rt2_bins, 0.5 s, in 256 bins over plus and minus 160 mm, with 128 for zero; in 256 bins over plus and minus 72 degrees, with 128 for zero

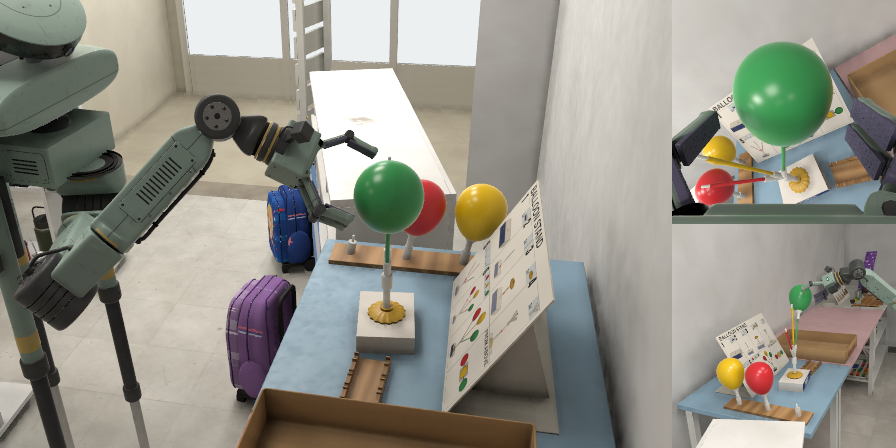R 802 -100 388, 87 18 -45, -10 -85 -52, 120. Base. Camera 1059 -1065 877, -26 83 -48, 96 29 -2

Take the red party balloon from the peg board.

0 94 188 107 128 129 129 0 128 128 128
